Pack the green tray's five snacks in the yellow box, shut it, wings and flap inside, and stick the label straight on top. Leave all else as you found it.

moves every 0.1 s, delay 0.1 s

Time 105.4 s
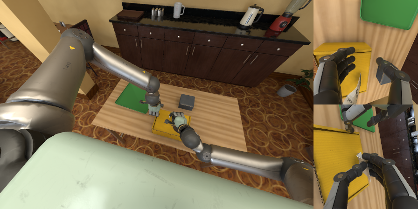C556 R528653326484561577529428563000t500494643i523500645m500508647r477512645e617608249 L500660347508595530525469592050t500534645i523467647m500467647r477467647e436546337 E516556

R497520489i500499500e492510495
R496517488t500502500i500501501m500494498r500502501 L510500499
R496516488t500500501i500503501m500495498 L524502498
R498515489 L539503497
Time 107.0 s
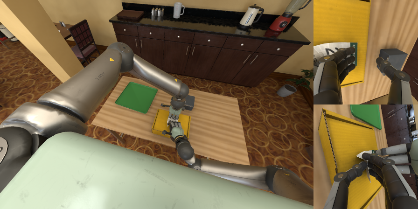C556 R525669318485559579529426561000t500494643i523501645m500508647r477512645e611615244 L533668346508595530525469592050t500534645i523467647m500467647r477467647e468555335 E516556

L500506500
L499504499
L499504499
hold
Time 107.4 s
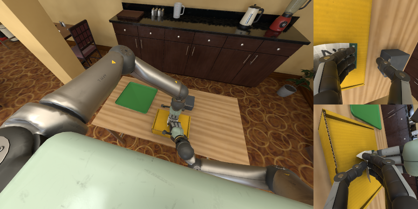C556 R525669318485559579529426561000t500494643i523501645m500508647r477512645e611616244 L533670347508595530525469592049t500534645i523467647m500467647r477467647e469557335 E516556

hold
L499503500
hold
Rt500502499m500496499 Li500498501r500498501
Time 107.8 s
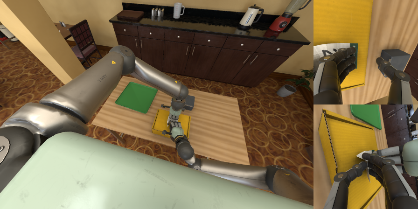C556 R526669318485559579529426561000t500494643i523501645m500508647r477512645e611616244 L533671347508595529525470592049t500534645i523468646m500468646r477468646e469558335 E516556

Rt500501500m500499500 Lm500498501r500497501
Rt500499500m500501500 Li500497501m500497501
Ri500501500r500501500
Rt500498500i500502500m500501500r500502500
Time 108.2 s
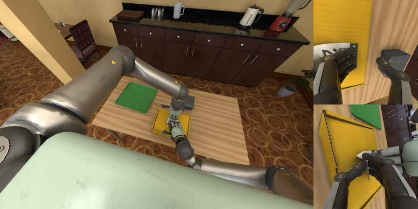C556 R526669318485559579529426561000t500494643i523501645m500509647r477512645e611615244 L533671347508595529525470592049t500534645i523468646m500468646r477468646e469558335 E516556

Rm500501500r500502500 Lr500496501
Rt500496500i500504500m500503500r500504500 Li500497501m500497501
Rt500490501i500510501m500507500r500507501 Li500496501m500496501
Rt500488501i500512501m500506499
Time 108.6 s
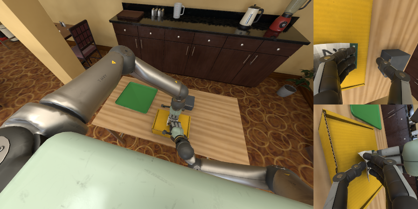C556 R526669318485559579529426561002t500492643i523504645m500511647r477515645e611615244 L533671347508595529525470592049t500534645i523468647m500468647r477468647e469558335 E516556

Rt500488501
Rt500490501i500506501r500501500 Lr500496500
Rt500492501i500503501r500499500
Rt500495501r500498500 Lr500496500
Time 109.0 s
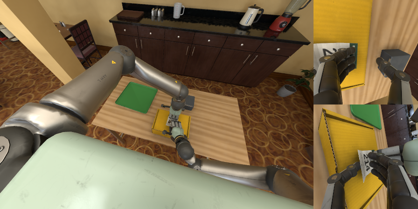C556 R526669318485559579529426561019t500480644i523514646m500516646r477520646e611615244 L533670347508595529525470592049t500534645i523468647m500467647r477467646e469558335 E516556

Rr500497500 Li500496501
Rt500500501i500501500r500497500 Lm500496501
Rt500501501 Lr500497501
Rt500503501 Li500495501
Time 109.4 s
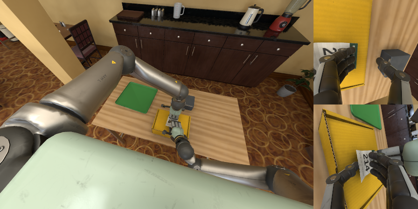C556 R526669318485559579529426561022t500477645i523516647m500516646r477517646e611615244 L533670347508595529525470592050t500534645i523468647m500467647r477466646e469558335 E516556

R499499498
R501499491t500503500
R503499482t500503500
R506496474t500503499
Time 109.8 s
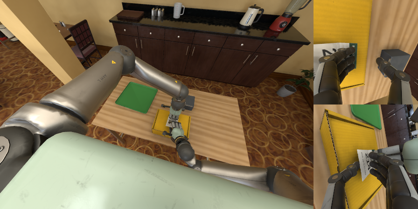C556 R526669316485559579529426561019t500480646i523516647m500516646r477516646e611616243 L533670347508595529525470592050t500534645i523467647m500467647r477466647e469557335 E516556

R511491471e509497485 Lr500498501
R525487474e523484483 Li500496500m500496500
R539482481e536470480 L499503500
R548480485e544457476 L499503502
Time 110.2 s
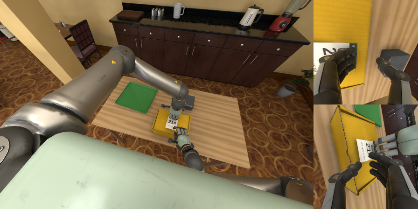C556 R535664305485559579529426561017t500482645i523516647m500516646r477516646e617613236 L533670347508595529525470592050t500534645i523467647m500467647r477466647e469558335 E516556

R552479486e545447472 L500503504
R552479487e541440469 L500503505m500498501r500499501
R552478487 L500503505
R550479487 L499504501i500500501m500501501r500501501
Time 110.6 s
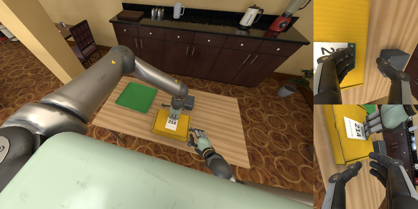C556 R557655299485559579529426561017t500482645i523516647m500516646r477516646e635591224 L533670348508596529526470592053t500534645i523463646m500463647r477464647e469557335 E516556

R548480488 L497504496i500501501r500502501
R537485491 L496504491i500502500m500502500r500502500
R525490494 L495504489m500501500r500501500
R513494496 L495503491
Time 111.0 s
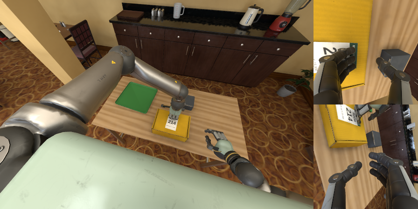C556 R576648295485559579530426561017t500482645i523516647m500516646r477516646e643567207 L533671346508595529525470592048t500534645i523468646m500468646r477469647e468558335 E516556

Li500497501r500497500
Lm500497501r500496501
Lm500496501r500495501
Li500496502
Lm500495501r500495501
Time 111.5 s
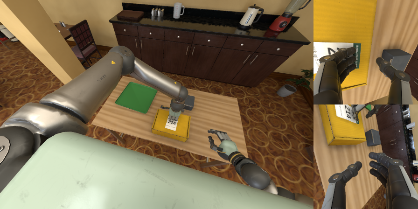C556 R578647294485559579530426561017t500482645i523516647m500516646r477516646e643562203 L532671345508595530525469592048t500534645i523469646m500469646r477469647e468558335 E516556

Rt500497500i500504500m500503500r500504500 L498503496i500495502
Rt500493500i500507500m500507500r500507500 L497503493i500495501m500495501r500495501
Rt500490500i500510500m500510500r500510500 L495503488i500494501r500494501
Rt500488500i500511500m500512500r500512500 L494504484i500493500r500494500
Rt500488500i500511500m500511500r500511500 L493504482m500495500
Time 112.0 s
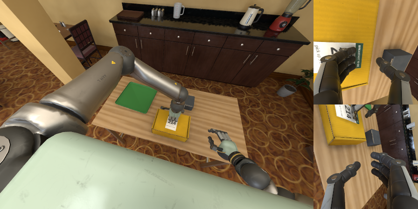C556 R578647294485559579530426561027t500477645i523522647m500522646r477522646e643562203 L532671343508595530525469592049t500534645i523469647m500468647r477469647e468558335 E516556

L493504481i500493500m500494500r500494500
L493504481i500493501
L493504480i500492501m500493501r500494501
L493504481
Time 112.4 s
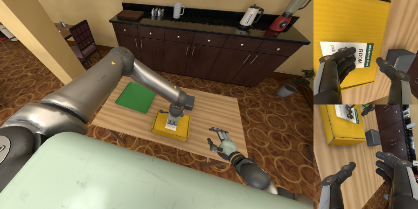C556 R578647294485559579530426561048t500466645i523532647m500532646r477532646e643562203 L530671336508595530525469592049t500534645i523469646m500468646r477468646e468559335 E516556

L493503481
L493504481r500495501e505501499
L494504482i500494501m500495501e505502499
L494504484
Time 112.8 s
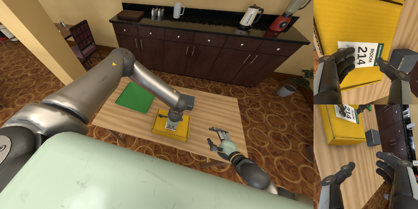C556 R578647294485559579530426561050t500465645i523533647m500533646r477532646e643562203 L528671328508595530525469592050t500534645i523466646m500466646r477466646e469559335 E516556

L495503486
L495496490
L494483495m500496501r500496501
L486471502i500500501m500501500r500501500
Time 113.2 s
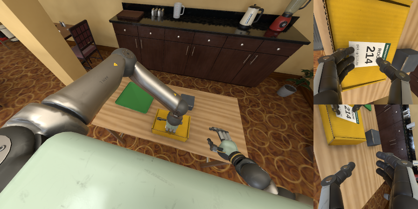C556 R578647294485559579530426561050t500465645i523533647m500533646r477532646e643562203 L526671323508595529525470592053t500534645i523463647m500464647r477464647e469559334 E516556

L470468506i500504500m500504500r500504500
L456471510i500505499m500504499
L449476512i500504499e449476507
R498499499 L446479513r500502499e444478503
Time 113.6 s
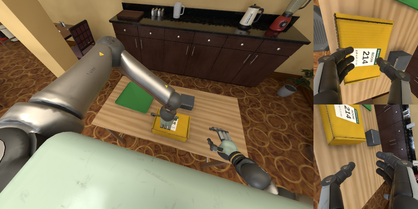C556 R578647294485559579530426561050t500465645i523533647m500533646r477532646e642562203 L515658326508595530525469592051t500534645i523464647m500465647r477465647e457550338 E516556

L447480512m500501500e439480498
L448481512i500501500e437484493
L450481511e435484487
L456484510e442487484
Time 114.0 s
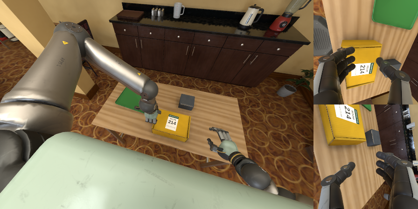C556 R578647294485559579530426561050t500465645i523533647m500533646r477532646e643562203 L493650331508595530525469592050t500534645i523466647m500467646r477467646e431541337 E516556

L467488507
L480493504
L492496502500500500500
L499499500
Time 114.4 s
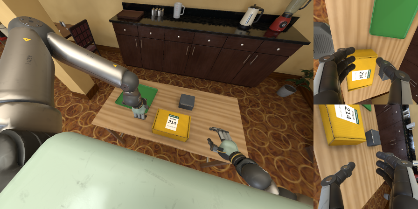C556 R579646294485559579530426561050t500465645i523533647m500533646r477532646e644562203 L479644335508595530525469592050t500534645i523467647m500467647r477467646e412537331 E516556

hold
hold
hold
hold
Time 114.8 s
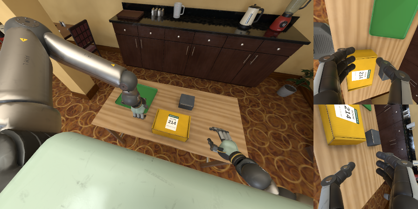C556 R578647294485559579530426561050t500465645i523533647m500533646r477532646e643562203 L478644335508595530525469592050t500534645i523467647m500467647r477467646e411537330 E516556

hold
hold
hold
hold
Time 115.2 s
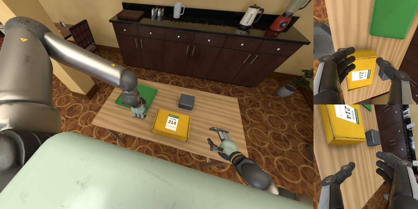C556 R578647294485559579530426561050t500465645i523533647m500533646r477532646e643562203 L478644335508595530525469592050t500534645i523467647m500467647r477467646e411537330 E516556

hold
hold
hold
hold
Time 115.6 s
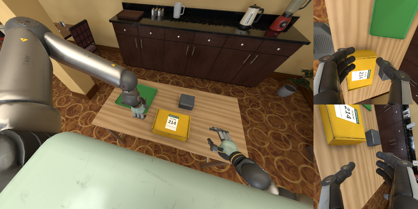C556 R578647294485559579530426561050t500465645i523533647m500533646r477532646e643562203 L478644335508595530525469592050t500534645i523467647m500467647r477467646e411537330 E516556

done
